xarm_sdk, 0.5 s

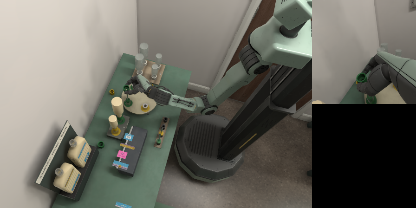R 649 117 206, 74 17 -65, 22 -98 0, 16, tips 21 31 149, 21 79 150, 8 54 76, -14 52 67. Base. Camera 375 775 1361, 7 -46 -88, -97 -25 5
arm.set_servo_cartesian([649.4, 116.7, 206.0, -179.9, -49.5, 12.6])
arm.set_gripper_position(121)
arm.move_thumb(20.5, 31.0, 148.8)
arm.move_index(20.5, 78.7, 149.8)
arm.move_middle(8.0, 54.4, 75.7)
arm.move_ring(-14.0, 51.8, 67.4)
base.move(0.0, 0.0, 0.0)

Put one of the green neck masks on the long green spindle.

arm.set_servo_cartesian([648.5, 117.2, 174.0, -178.5, -49.8, 11.4])
arm.set_gripper_position(11)
arm.move_thumb(22.3, 47.9, 144.8)
arm.move_index(22.8, 63.4, 145.8)
arm.move_middle(8.0, 54.0, 75.9)
arm.move_ring(-14.1, 51.9, 67.4)
base.move(0.1, 0.0, 0.0)
